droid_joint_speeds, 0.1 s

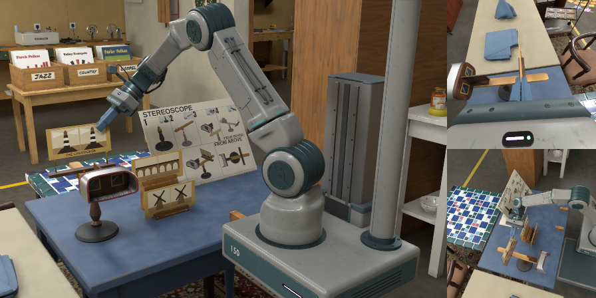R joints 70 33 -19 88 64 69 68, 295 -563 289, 74 -6 -67, -6 -100 2, 1. Torso joints 529. Base. Camera 761 742 644, -54 -78 -30, -82 57 0

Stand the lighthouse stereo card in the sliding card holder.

[0.00, 0.00, 0.00, 0.00, 0.00, 0.00, 0.00, 1.00, 0.000, 0.000, 0.000, 0.00]
